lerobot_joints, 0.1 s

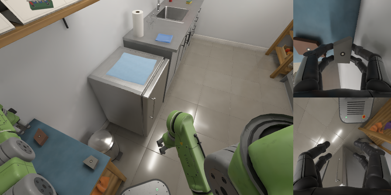R joints -2 -62 66 110 118 150 30, 274 -189 65, 0 0 -100, 0 100 0, 60, tips 18 -38 146, 18 38 147, -18 38 147, -18 -38 147. L joints 34 39 29 31 142 108 -15, 592 557 69, 10 14 -98, 59 79 17, 38, tips 19 27 146, 18 -27 146, -18 -27 146, -18 27 146. Torso joints 787. Base. Camera 106 -19 727, 59 -17 -79, -28 -96 0
{"right_j1.pos": -2.2, "right_j2.pos": -62.0, "right_j3.pos": 65.6, "right_j4.pos": 110.0, "right_j5.pos": 118.1, "right_j6.pos": 150.1, "right_j7.pos": 30.3, "right_grip.pos": 47, "right_thumb_x.pos": 18.4, "right_thumb_y.pos": -38.0, "right_thumb_z.pos": 146.4, "right_index_x.pos": 18.4, "right_index_y.pos": 37.8, "right_index_z.pos": 146.6, "right_middle_x.pos": -18.4, "right_middle_y.pos": 37.8, "right_middle_z.pos": 146.6, "right_ring_x.pos": -18.4, "right_ring_y.pos": -37.8, "right_ring_z.pos": 146.6, "left_j1.pos": 33.7, "left_j2.pos": 38.8, "left_j3.pos": 28.6, "left_j4.pos": 30.7, "left_j5.pos": 142.1, "left_j6.pos": 107.6, "left_j7.pos": -15.3, "left_grip.pos": 30, "left_thumb_x.pos": 18.6, "left_thumb_y.pos": 26.9, "left_thumb_z.pos": 145.8, "left_index_x.pos": 18.4, "left_index_y.pos": -27.4, "left_index_z.pos": 145.9, "left_middle_x.pos": -18.4, "left_middle_y.pos": -27.2, "left_middle_z.pos": 146.0, "left_ring_x.pos": -18.4, "left_ring_y.pos": 27.1, "left_ring_z.pos": 145.9, "t1.pos": 786.8, "forward.pos": 0.0, "left.pos": 0.0, "turn_left.pos": 0.0}

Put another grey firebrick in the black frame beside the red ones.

{"right_j1.pos": -2.6, "right_j2.pos": -62.5, "right_j3.pos": 65.2, "right_j4.pos": 111.0, "right_j5.pos": 118.2, "right_j6.pos": 149.9, "right_j7.pos": 30.8, "right_grip.pos": 47, "right_thumb_x.pos": 18.4, "right_thumb_y.pos": -37.8, "right_thumb_z.pos": 146.4, "right_index_x.pos": 18.4, "right_index_y.pos": 37.2, "right_index_z.pos": 146.6, "right_middle_x.pos": -18.4, "right_middle_y.pos": 37.2, "right_middle_z.pos": 146.6, "right_ring_x.pos": -18.4, "right_ring_y.pos": -37.2, "right_ring_z.pos": 146.6, "left_j1.pos": 34.0, "left_j2.pos": 38.1, "left_j3.pos": 29.4, "left_j4.pos": 31.1, "left_j5.pos": 142.0, "left_j6.pos": 108.1, "left_j7.pos": -15.8, "left_grip.pos": 18, "left_thumb_x.pos": 18.6, "left_thumb_y.pos": 4.8, "left_thumb_z.pos": 137.8, "left_index_x.pos": 18.4, "left_index_y.pos": 5.6, "left_index_z.pos": 132.9, "left_middle_x.pos": -18.4, "left_middle_y.pos": 5.8, "left_middle_z.pos": 132.9, "left_ring_x.pos": -18.4, "left_ring_y.pos": -4.0, "left_ring_z.pos": 133.9, "t1.pos": 786.8, "forward.pos": -7.6, "left.pos": 2.9, "turn_left.pos": 2.1}
